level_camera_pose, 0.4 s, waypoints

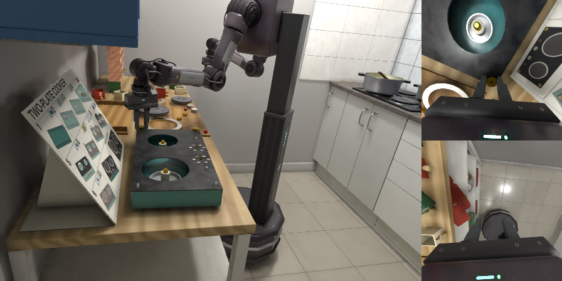R 30 396 1998, 0 100 0, 92 0 38, 46. L -220 414 1040, 0 100 0, -84 0 -54, 24. Base. Camera 496, 4 40 92, 100 -10 0
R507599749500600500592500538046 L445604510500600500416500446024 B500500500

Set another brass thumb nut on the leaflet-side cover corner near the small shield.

R507599750500600500592500538046 L445604510500600500414500448039
